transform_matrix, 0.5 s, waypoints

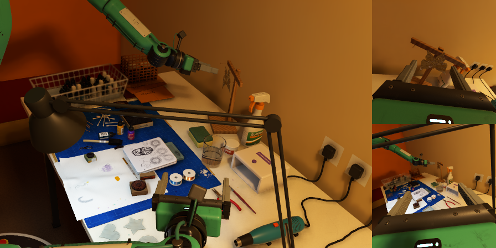R 683 -91 344, -8 99 -7, 99 9 10, 110. L 602 662 250, 89 39 -25, 45 -86 25, 79. Camera 737 -656 845, -13 83 -54, 97 22 11
right matrix: -0.105 0.991 -0.085 0.683 0.062 0.092 0.994 -0.091 0.993 0.100 -0.071 0.344; gripper: 0.110
left matrix: 0.117 0.449 0.886 0.602 0.334 -0.858 0.390 0.662 0.935 0.250 -0.251 0.250; gripper: 0.079

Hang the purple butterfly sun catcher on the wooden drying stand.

right matrix: -0.106 0.991 -0.084 0.683 0.061 0.091 0.994 -0.091 0.992 0.101 -0.070 0.344
left matrix: 0.295 0.497 0.816 0.531 0.413 -0.837 0.360 0.635 0.862 0.230 -0.452 0.263; gripper: 0.083
